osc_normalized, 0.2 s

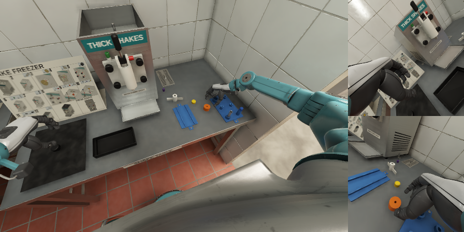R 528 -397 783, -9 33 -94, 97 26 0, 34, tips 15 13 125, 15 80 126, 6 43 74. L 449 278 969, 31 -5 -95, -94 16 -31, 36, tips 16 -21 124, 24 -72 125, 6 -72 125. Base. Camera 138 -25 1345, 53 -20 -82, -35 -94 0

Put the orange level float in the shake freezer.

[-0.003, 0.020, -0.052, 0.000, 0.000, 0.000, 0.30, 0.000, 0.000, 0.000, 0.000, 0.000, 0.000, 0.000, 0.000, 0.000, 0.000, 0.000, 0.000, 0.000, 0.000, 0.000, 0.26, 0.000, 0.000, 0.000, 0.000, 0.000, 0.000, 0.000, 0.000, 0.000, 0.000, 0.000, 0.000]
